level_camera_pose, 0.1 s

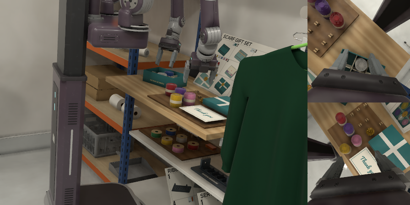R 220 420 1685, -4 87 49, 99 -1 10, 94. L 97 453 2054, -20 89 -41, -90 0 44, 61. Base. Camera 568, 3 30 95, 99 -10 0
R555605671496587549599499510094 L524613763480589459410500544061 B500500500

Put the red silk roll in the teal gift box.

L525613757487589456404500529061
